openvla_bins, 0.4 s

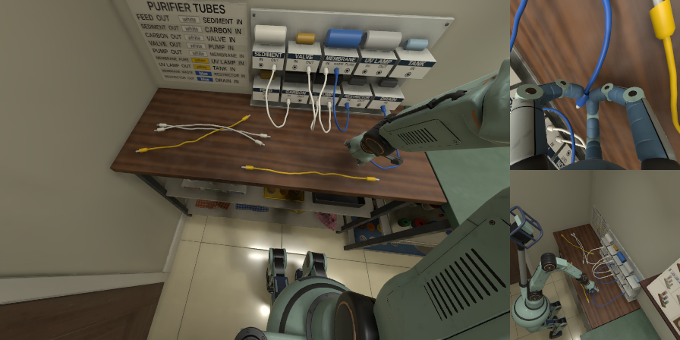R 375 -67 643, 27 5 96, -85 48 21, 8, tips 0 -25 131, 4 -3 133, -5 -1 133. Base. Head 6 60. Camera 565, 0 -50 -87

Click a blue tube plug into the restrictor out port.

148 86 151 111 133 176 34 128 123 130 132 130 134 124 130 134 128 128 128 128 128
